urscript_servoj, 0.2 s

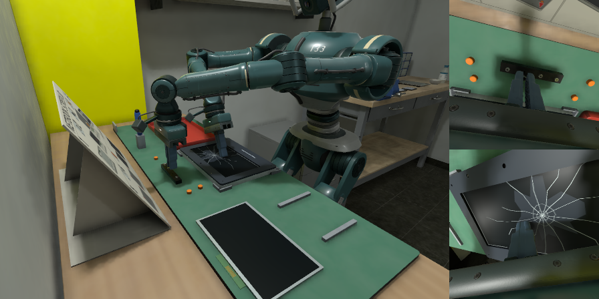R joints 86 29 -100 103 -88 55 -109, 428 2 38, 0 42 -91, 1 -91 -42, 0. L joints 92 -7 -114 29 -67 80 -145, 608 18 54, -1 0 -100, 1 -100 0, 6. Torso joints 389. Base. Camera 834 639 392, -49 -77 -41, -84 53 2
servoj([1.5095, 0.5127, -1.7421, 1.7961, -1.5340, 0.9678, -1.9073]) # right
rq_move(255) # right
servoj([1.6069, -0.1291, -1.9961, 0.5140, -1.1679, 1.4018, -2.5335]) # left
rq_move(242) # left
set_torso([0.389])
set_base([0.000, 0.000, 0.0000])

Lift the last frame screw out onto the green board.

servoj([1.5012, 0.5070, -1.7489, 1.7912, -1.5402, 0.9630, -1.9080]) # right
servoj([1.6060, -0.1301, -1.9970, 0.5118, -1.1692, 1.4011, -2.5348]) # left
rq_move(255) # left
